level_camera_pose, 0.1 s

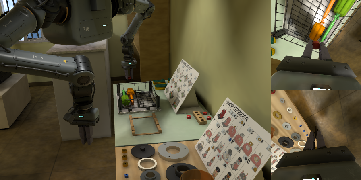R -199 491 842, -1 100 0, -98 -1 19, 12. L -71 569 1871, 0 100 0, -93 0 -37, 26. Base. Camera 742, -2 34 94, 100 4 0
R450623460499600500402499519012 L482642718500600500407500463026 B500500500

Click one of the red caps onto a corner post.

L471642726500600500403500475000
